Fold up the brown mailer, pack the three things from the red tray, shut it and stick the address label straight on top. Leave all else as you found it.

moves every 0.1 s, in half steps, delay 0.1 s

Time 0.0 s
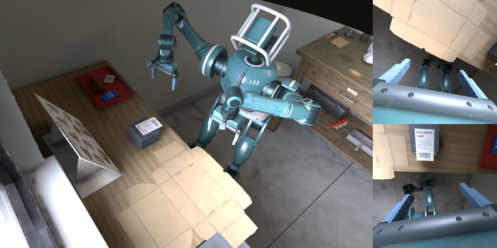C547 R495712503500600499419500559110e500662578 L560717431500600500419500559110e633675432

hold
R500494500 L500494500
R500482500e500482500 L500482500e500482500
R500464500e500464500 L500464500e500464500
R500452500e500454500 L500452500e500454500
R500448500e502454500 L500448500e498454502
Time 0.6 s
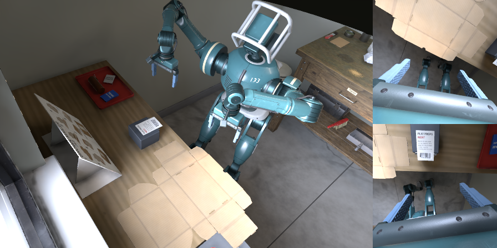C547 R495705503500600499419500559110e500656578 L560711431500600500419500559110e633669432

R500452500e502456500 L500452500e498456502
R500458500e500458500 L500458500e500458500
R500464500e498460500 L500464500e502460498
R500476500e496464501 L500476500e501466496
hold
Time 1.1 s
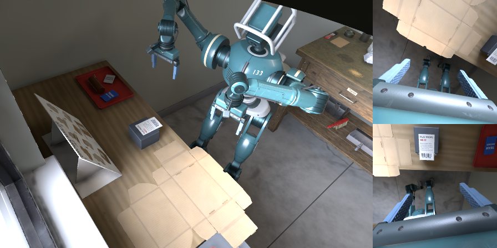C547 R495694503500600499419500559110e500645578 L560700431500600500419500559110e633658432

hold
hold
hold
hold
hold
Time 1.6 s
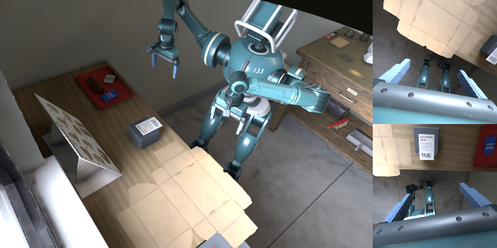C547 R495695503500600499419500559110e500644578 L560700431500600500419500559110e633658432

R500500500498504498500
R500500500493510495500
R502502502489516489500e501506522
R502504502484524484500e504506532
R504504499479532480500e503510540
R504502498474540473500e500518548
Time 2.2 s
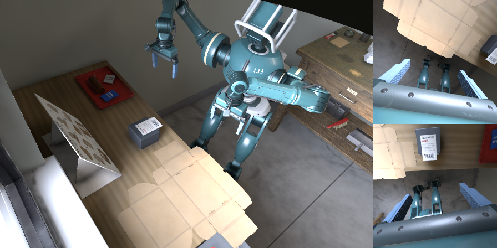C547 R495695503509599487432516571110e500646584 L560700431500600500419500559110e633658432

R505500495469546466500e501524554
R505496489466552458500e502532560
R506490485466558452500e500540561
R503484479464562442500e498548563
R501478476463564432500e496554561
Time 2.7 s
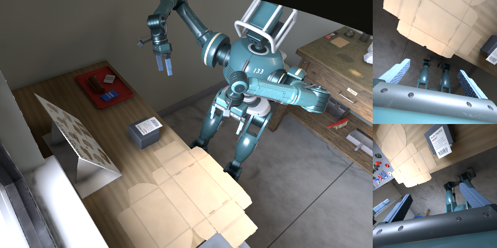C547 R496693500531580449486557581110e500655599 L560700431500600500419500559110e633658432

R496472472464564424500e493564557
R490468471465562416500e492570549
R486466470468558405500e489576542
R480468468473554399500e486578530
R478474467478548394500e482580518
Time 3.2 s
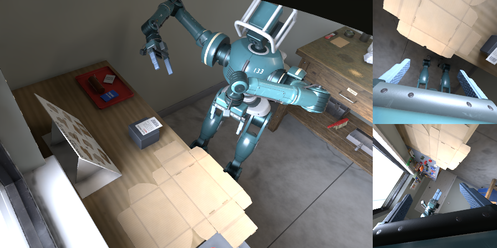C547 R494686493537535414565556551110e498673611 L560700431500600500419500559110e633658432

R477482465482542389500e479584507
R479494460488534389500e475580495
R485508458494528390500e474574485
R494522454500520391500e475564477
R506532453505514397500
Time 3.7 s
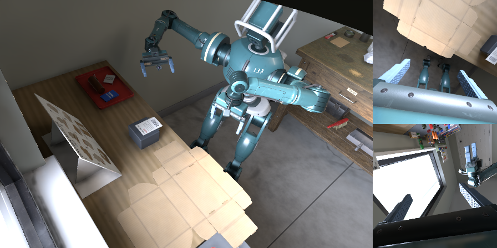C547 R489684483519494402594471520110e492693610 L560700431500600500419500559110e633658432

R516544452512510406500
R528550452517506413500
R537550455520502421500
R543550460522500433500
R546552468523500443500
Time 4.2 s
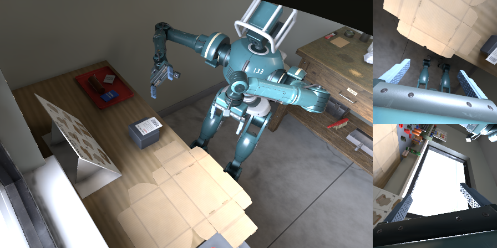C547 R496696470508497400544410507110e485703599 L560700431500600500419500559110e633658432

R545550476524500453500e486510466
R542542483521500461500e488500469
R535532488517500472500
R527526492512500480500
R516516496509500489500
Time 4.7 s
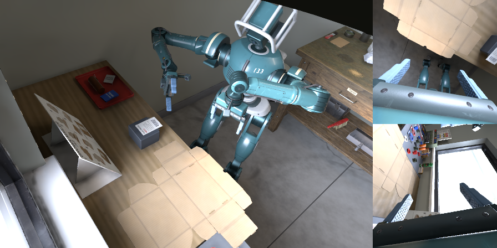C547 R506707465510511401508401490110e483705592 L560700431500600500419500559110e633658432

hold
hold
R500500500
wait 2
R496500499500500498500
R487504490503504494500
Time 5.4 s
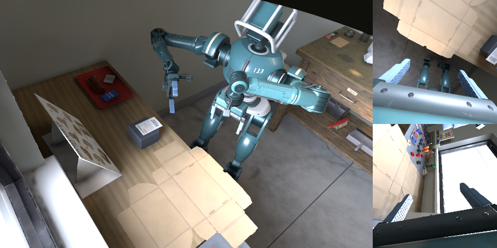C547 R508708464510514401505401487110e482705591 L560700431500600500419500559110e633658432

R471512477506510485500
R456520467511518474500
R442528457516524466500e488508455
R433534448519530457500e487508443
R428542441522536451500e487514431
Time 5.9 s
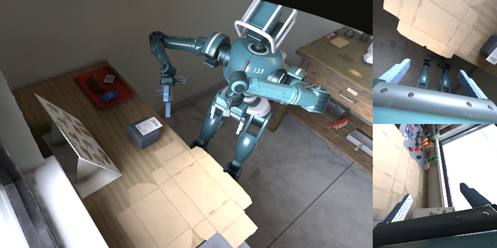C547 R497713456500522402482404479110e480707582 L560700431500600500419500559110e633658432

R427554437527542442500e490516419
R432562438528546438500e494514408
R442568441532550435500e500514401
R456574443534554433500e505510397 L500500500
R477576448536558433500e512504392
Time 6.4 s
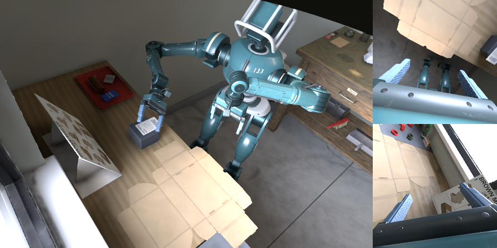C547 R480728440483551416426436477110e479711558 L560700431500600500419500559110e633658432

R495572458538560435500e520498389
R512564468541558438500e527494394
R527556478544558446500e534488399
R539544489545556454500
R544530498544552462500
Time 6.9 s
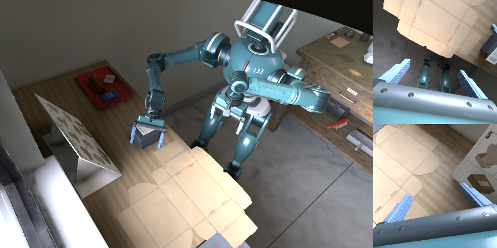C547 R483747431486588455402492516110e486709531 L560700431500600500419500559110e633658432

R547518506540548469500
R548508510539544475500
R548502512536538479500
R544496513530530484500
R536494512525524491500e530478464
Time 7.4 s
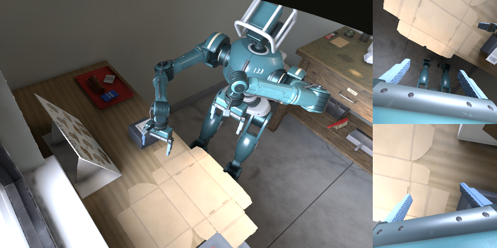C547 R494749433496599488413503549110e497706514 L560700431500600500419500559110e633658432

R528494511519518494500
R517494506512512497500
R508498503
hold
hold
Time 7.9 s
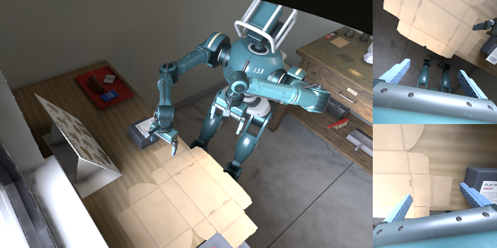C547 R499748435500600500419500559110e500703510 L560700431500600500419500559110e633658432

hold
L500502500
L499506506506496503500
L496516515515488508500e513508492
L495526523526480513500e523512489
L492532531537472518500e532520484
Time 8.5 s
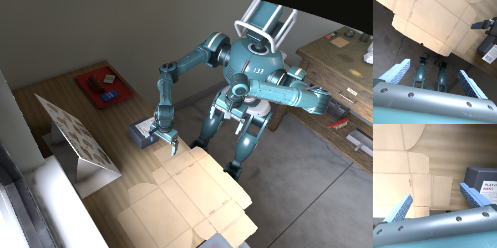C547 R499748435500600500419500559110e500703510 L559704434493599513414487549110e636659430

L489532542549464520500e542526481
L486528548559452519500e548534478
L484518548569442517500e556540479
L481508545581432516500e564544480
L480496533590422511500e570548483
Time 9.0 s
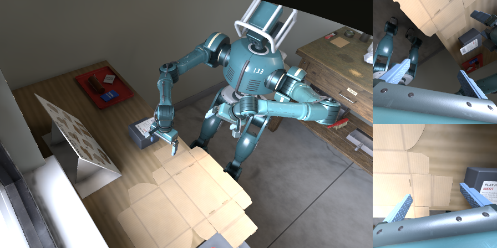C547 R499748435500600500419500559110e500703510 L555709446460573555409461485110e649668425

L479486513597414504500e573550489
L482484488604410497500e576552494
L487488461610410490500e577550500
L496500438611410484500e575546507
L508518420608414480500e572548511
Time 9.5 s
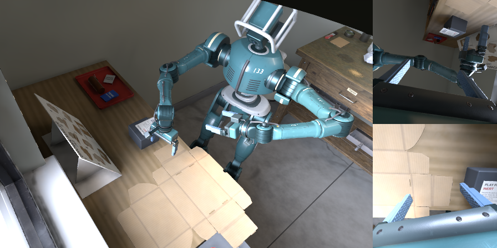C547 R499748435500600500419500559110e500703510 L551707440419527552450514415110e668681424

L521536415604418479500e567542516
L532552417598424477500
L539562426590434478500
L543566440578444480500
L541564455564454482500
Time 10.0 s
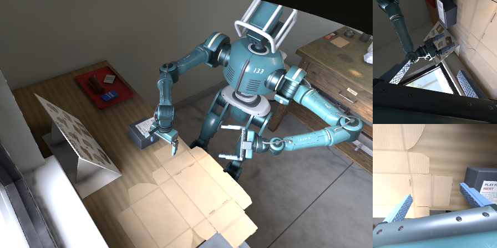C547 R499748435500600500419500559110e500703510 L560720420402518509511585448110e684690429

L534552469549464486500
L526538483531476490500
L515520492516488496500
L504508498506496499500
hold
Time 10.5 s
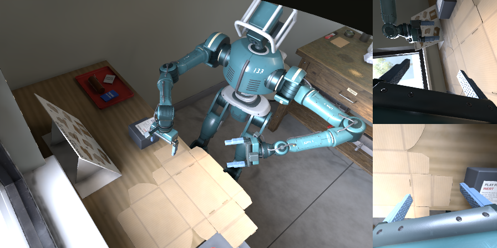C547 R499748435500600500419500559110e500703510 L566729416403524496525594475110e689693431

hold
L500498500
L500498498
L499500490502496498500
L495506474507488495500
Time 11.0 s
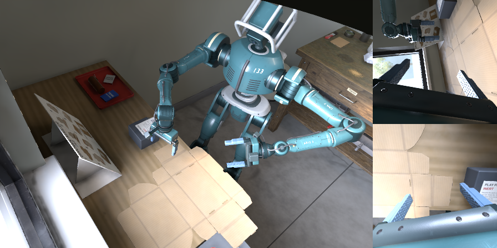C547 R499748435500600500419500559110e500703510 L565729415403525495525594476110e688693431

L492510455515478492500
L489514433525468491500
L487514415531460490500
L490518403537450489500
L495520394543440490500
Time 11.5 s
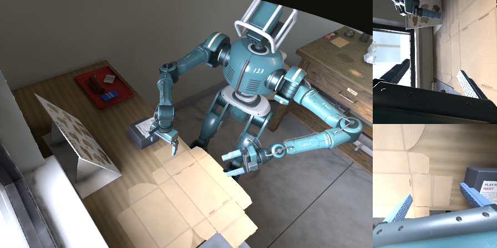C547 R499748435500600500419500559110e500703510 L563733394413539470536592513110e681691427

L500522391549432492500
L505524395554426495500
L510524406556420497500
L516528421558414499500
L521528443561410500500
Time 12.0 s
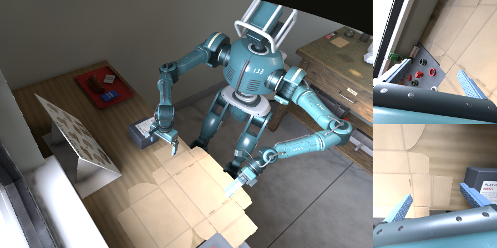C547 R499748435500600500419500559110e500703510 L565740370446564445506568573110e666690422

L522530467561408500500
L519526490556412499500e426502489
L509514505550422498500e426516491
L502506514546432498500e433530494
L499506524544442498500e435534496
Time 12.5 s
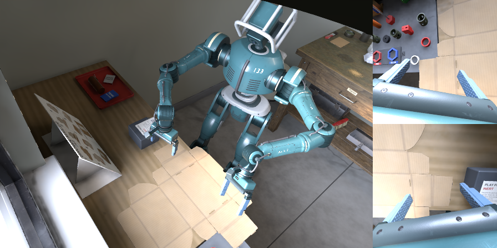C547 R499748435500600500419500559110e500703510 L568744368481587455452532582110e648693419

L501510536546448496500e446536501
Re500498500 L502512546546456494500e450534502
L504514550541464493500e460528505
L504514548537470493500e464526505
L503512540531478494500e472524506
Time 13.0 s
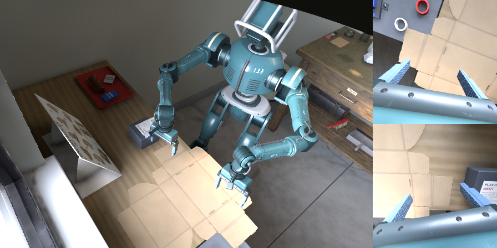C547 R499748435500600500419500559110e500703510 L568746379497599487424506565110e636701420

L502510532526484495500e476520505
L501504522516490496500
hold
L500500502502500500500
hold
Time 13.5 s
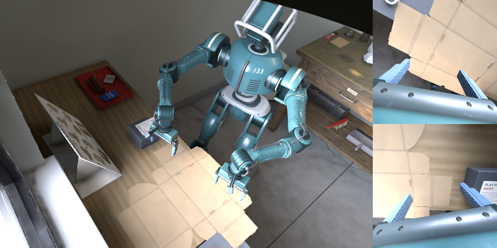C547 R499748435500600500419500559110e500703510 L569748384500600500419500559110e633704421

L500500500
hold
B500502499
B501506496
B503511491
B505517487
